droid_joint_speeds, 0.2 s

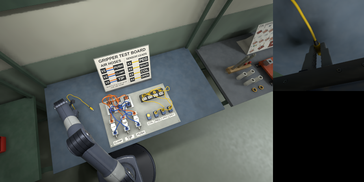R joints -23 53 60 8 78 34, 535 241 45, -22 5 -97, -23 -97 0, 12. Torso joints 438. Base. Camera 209 -102 1086, 35 -16 -92, -34 -94 3

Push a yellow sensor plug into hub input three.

[0.06, -0.25, 0.50, 0.23, -0.38, 0.93, 1.00, 0.000, 0.000, 0.000, 0.00]
